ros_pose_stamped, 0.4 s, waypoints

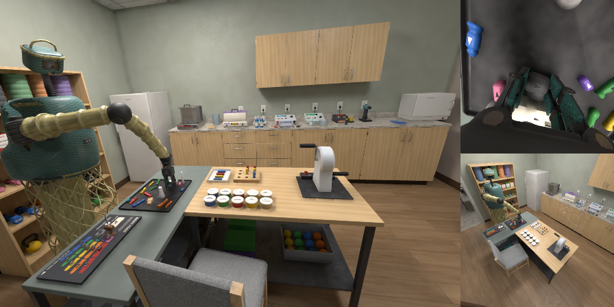R 619 185 17, 1 0 -100, -100 2 -1, 39. Base. Camera 1313 -1060 712, -16 93 -33, 99 15 -6
pose: {position: {x: 0.6186, y: 0.1848, z: 0.0168}, orientation: {x: -0.699, y: 0.715, z: -0.003, w: 0.002}}
gripper: {position: 0.0394}
base: {forward: 0.0000, left: 0.0000, turn_left: 0.000}

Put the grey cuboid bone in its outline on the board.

pose: {position: {x: 0.6188, y: 0.1847, z: 0.0251}, orientation: {x: -0.694, y: 0.720, z: -0.001, w: 0.001}}
gripper: {position: 0.0265}
base: {forward: 0.0001, left: 0.0000, turn_left: 0.000}
